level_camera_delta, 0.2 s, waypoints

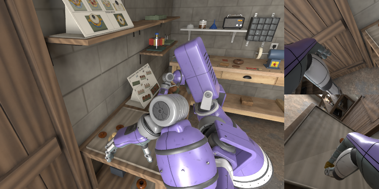R 137 633 940, 0 100 -1, -53 -1 -85, 3, tips 15 33 124, 16 58 125, 6 44 63, -10 42 56. L -42 390 320, 0 100 0, 98 0 -22, 96, tips 15 12 123, 21 -106 124, 4 -106 125, -13 -107 122. Base. Camera 1592, -1 49 87, 100 2 0

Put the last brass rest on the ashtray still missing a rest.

R510500550501519500497t501512496i502489496m500500500r500500500 L500500501500500500500 B501500500
